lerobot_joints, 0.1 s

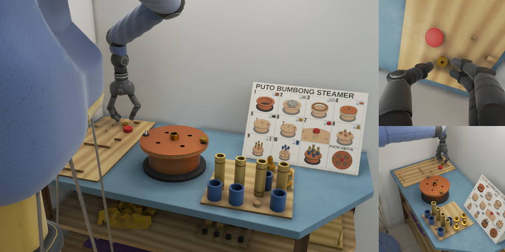R joints 78 6 -111 51 -65 3 43, 917 -5 55, 0 -1 -100, -9 100 -1, 38, tips 0 -31 176, 15 30 178, -15 29 178. Torso joints 903. Base. Camera -616 -450 696, 91 9 -40, 10 -100 0
{"j1.pos": 77.5, "j2.pos": 5.8, "j3.pos": -110.6, "j4.pos": 51.5, "j5.pos": -65.4, "j6.pos": 2.6, "j7.pos": 43.3, "grip.pos": 25, "thumb_x.pos": 0.0, "thumb_y.pos": -31.0, "thumb_z.pos": 176.3, "index_x.pos": 15.2, "index_y.pos": 29.6, "index_z.pos": 177.6, "middle_x.pos": -15.2, "middle_y.pos": 29.3, "middle_z.pos": 178.0, "t1.pos": 902.7, "forward.pos": 0.0, "left.pos": 0.0, "turn_left.pos": 0.0}

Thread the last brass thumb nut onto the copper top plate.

{"j1.pos": 76.9, "j2.pos": 5.8, "j3.pos": -110.7, "j4.pos": 51.2, "j5.pos": -64.9, "j6.pos": 2.2, "j7.pos": 43.1, "grip.pos": 25, "thumb_x.pos": 0.0, "thumb_y.pos": -30.4, "thumb_z.pos": 176.4, "index_x.pos": 15.2, "index_y.pos": 29.8, "index_z.pos": 177.8, "middle_x.pos": -15.2, "middle_y.pos": 29.6, "middle_z.pos": 178.0, "t1.pos": 902.6, "forward.pos": 0.0, "left.pos": 0.0, "turn_left.pos": 0.0}
